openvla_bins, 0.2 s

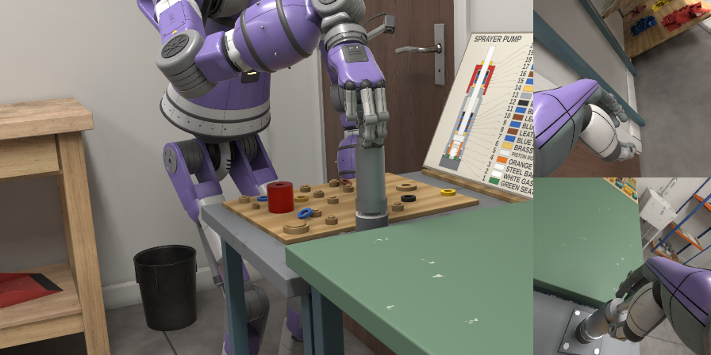R 151 -62 1034, 6 97 22, 11 21 -97, 37, tips 15 19 124, 23 72 125, 6 71 125, -11 43 56. L 318 271 1807, 7 97 22, -61 -13 78, 34, tips 15 -22 124, 21 -72 125, 4 -71 126, -12 -72 122. Base. Camera 1121, -7 -97 -22

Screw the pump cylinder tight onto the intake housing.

128 128 128 122 49 110 101 128 129 128 128 128 128 128 129 128 128 126 132 128 128 128 128 128 128 91 128 128 128 128 128 128 128 128 128 128 128 128 128 128 128
